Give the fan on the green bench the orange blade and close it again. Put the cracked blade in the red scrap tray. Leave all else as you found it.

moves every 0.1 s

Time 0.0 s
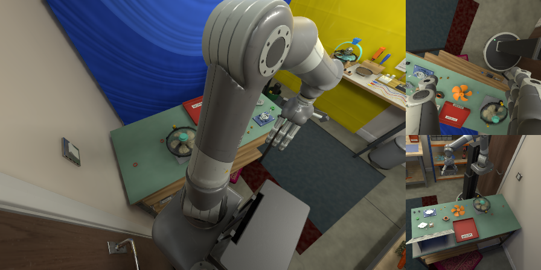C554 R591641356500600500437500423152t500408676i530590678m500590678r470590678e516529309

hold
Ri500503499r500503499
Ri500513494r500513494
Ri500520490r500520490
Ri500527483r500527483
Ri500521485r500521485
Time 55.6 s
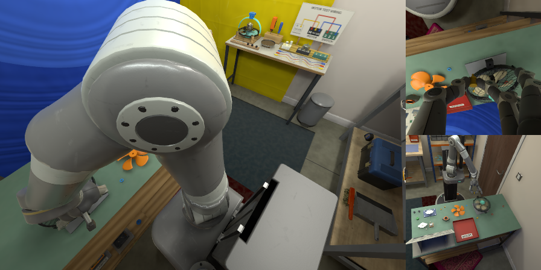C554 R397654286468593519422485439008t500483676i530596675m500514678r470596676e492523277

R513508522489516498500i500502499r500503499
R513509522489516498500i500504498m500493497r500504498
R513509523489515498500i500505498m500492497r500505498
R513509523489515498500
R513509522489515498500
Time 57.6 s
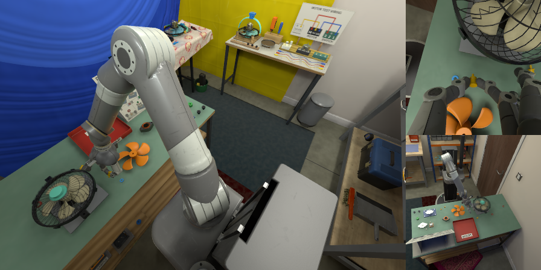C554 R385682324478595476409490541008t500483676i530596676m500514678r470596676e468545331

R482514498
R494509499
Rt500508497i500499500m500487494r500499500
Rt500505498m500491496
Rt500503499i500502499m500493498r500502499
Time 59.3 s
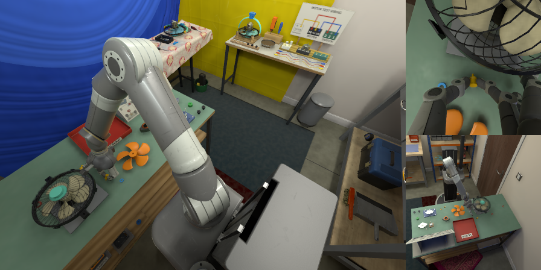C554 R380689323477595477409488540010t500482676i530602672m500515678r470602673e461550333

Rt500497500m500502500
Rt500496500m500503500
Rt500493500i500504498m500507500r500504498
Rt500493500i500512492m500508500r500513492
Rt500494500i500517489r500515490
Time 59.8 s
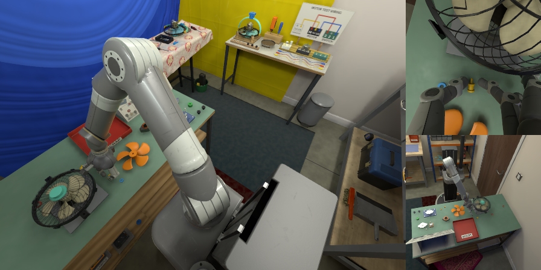C554 R380689323477595477409488540022t500476676i530606670m500522678r470607670e461550333

Rt500495500i500515489r500515489
Ri500510493r500510492
Rt500497500i500506495r500507494
hold
Ri500501499
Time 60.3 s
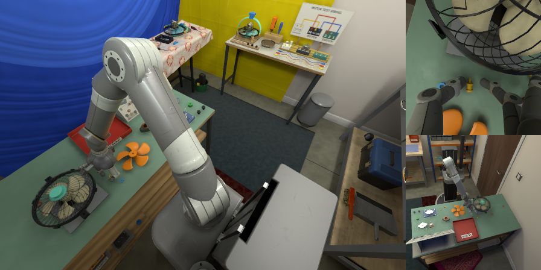C554 R380689323477595477409488540030t500472676i530622659m500525678r470623658e461550333

Ri500504496r500501499
hold
Ri500504496
Ri500504496r500501500
Rt500499500
R500496500t500501500
R500489500
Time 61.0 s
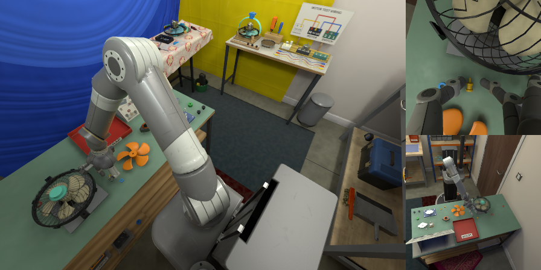C554 R380688323477595476409488540030t500472676i530622659m500525678r470625657e462549333

R498482502t500494500m500507499
R492476507501501499500t500487500m500514499
R484472513502502498500m500513500
R478467518503502497500
R475464519504502496500
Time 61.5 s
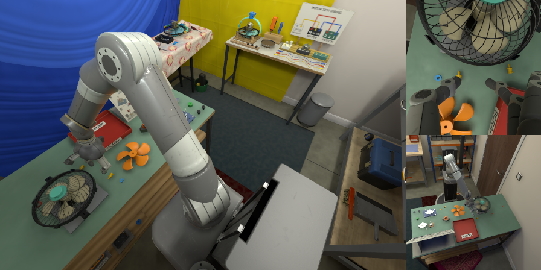C554 R373673330480596480410490543055t500460676i530622659m500538678r470625657e463545328

R473461516505503496500
R473460505505503496500
R476463487506504495500
R479468472506504494500
R484474460506503495500
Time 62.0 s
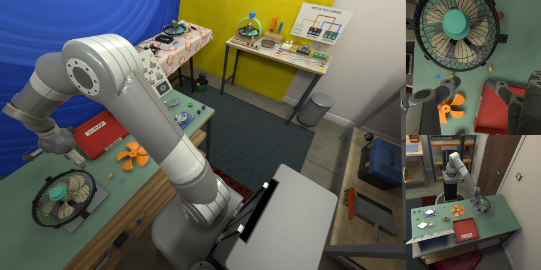C554 R360653325488599491412494548056t500459676i530622659m500539678r470625657e456542316

R489481454505503495500
R492484451505503495500
R492488452504503496500
R492491454504503496500
R494496461503502496500
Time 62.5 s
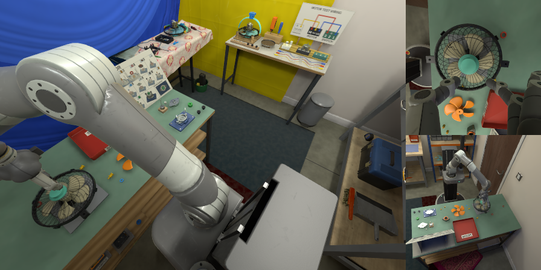C554 R356646299496600500415497553056t500459676i530622659m500539678r470625657e451540301

R496505475502501498500
R499510489501501499500
R501507497
hold
hold
hold
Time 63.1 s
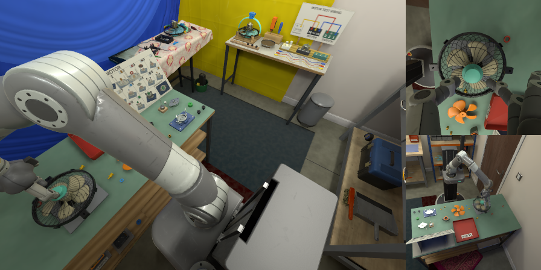C554 R355649294498600502416497554056t500459676i530622659m500539678r470625657e448541298

R500506501
R500512501
R500514500
R500512500e496504506
R500510500e497504506
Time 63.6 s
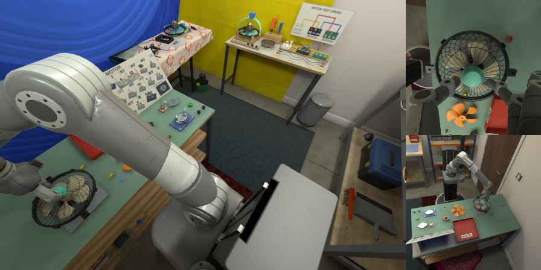C554 R355654294498600502416497553056t500459676i530622659m500539678r470625657e446543300

R500509501e497503503
R500506500e498501500
hold
hold
hold
Rt500508500i500503497m500491500
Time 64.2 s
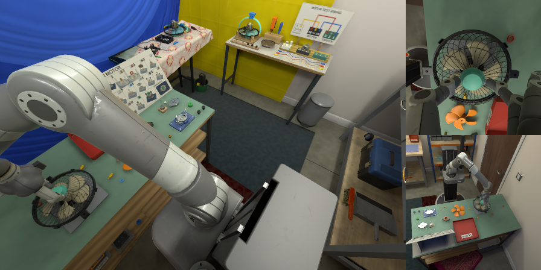C554 R355657294498600501416497553056t500459676i530622659m500539678r470625657e445544300

Rt500512500m500488500
Rt500512500m500488500
Rt500502500i500503497m500496499
Rt500507498i500501499m500487496r500497502
Rt500514495i500497502m500477491r500494505
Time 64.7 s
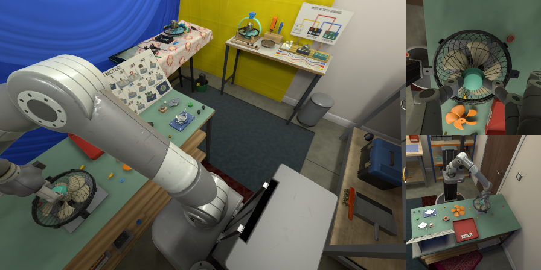C554 R355657294498600502416497553039t500467676i530620661m500529678r470624658e445544300

Rt500519493i500494505m500472489r500493506
Rt500518494i500493505r500492506
Rt500519494i500495503m500471490r500492506
Ri500496503r500492506
Ri500493504r500492505
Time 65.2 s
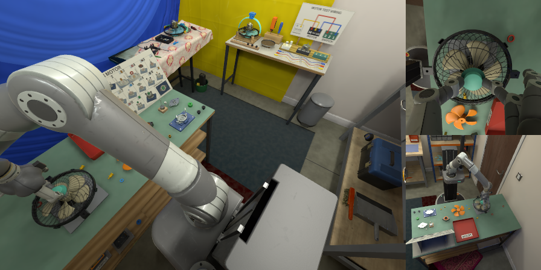C554 R355657294498600501416497553036t500469675i530611668m500528678r470613667e445544300

Ri500493504r500492505
Ri500496502r500492505
R500495500i500495503r500492505
R500486500i500494503r500493504
R501479500
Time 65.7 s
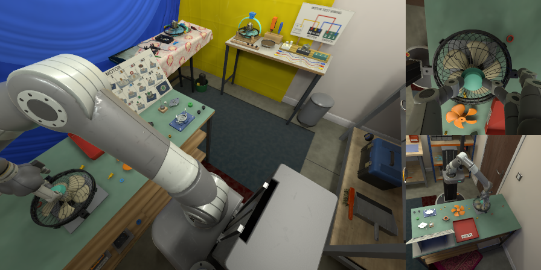C554 R355654294498600502416497553036t500469675i530601674m500528678r470600674e446543300

R501474500
R499474493500499500500i500497501
R497477480
R496485465500499500500i500497501r500499500
R495494453500498500500
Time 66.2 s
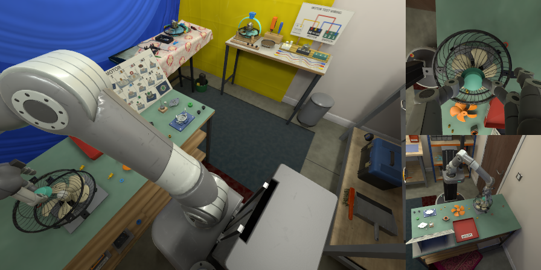C554 R354642286497600501415497552036t500469675i530596676m500528678r470598675e448540296

R494501448500497500500r500498500
R494503446r500497501
R494502446500498500500
R494502447500498500500
R492505447499497500500
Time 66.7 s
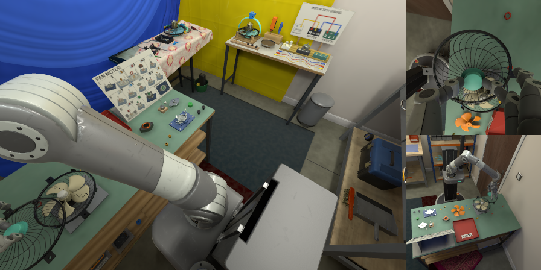C554 R351643257498600502413497549036t500469675i530595676m500528678r470595676e442544285

R490509448499497500500
R487516453500498500500
R483525459500497501500
R479534472499497501500
R477541490499498501500e473531495
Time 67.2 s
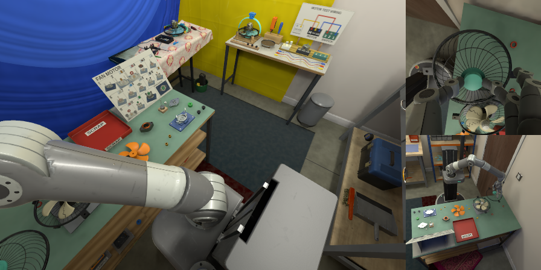C554 R342654233498600501410497544036t500469675i530595676m500528678r470595676e429556274

R477544503499498501500e474532501
R479541508
R485534507500499501500
R494525504
R499516502
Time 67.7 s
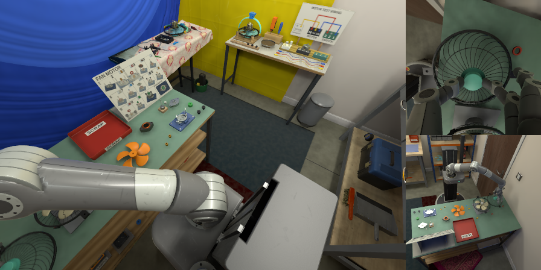C554 R333674235498600501409497542036t500469675i530595676m500528678r470595676e419570273

hold
hold
hold
hold
R500503500
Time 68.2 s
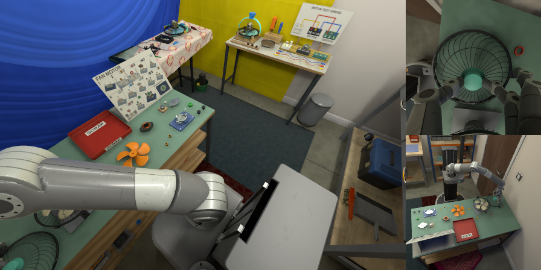C554 R333676235497600501409497542036t500469675i530595676m500528678r470595676e418570273

R500506500
R500507501
R500506501
hold
R501501500
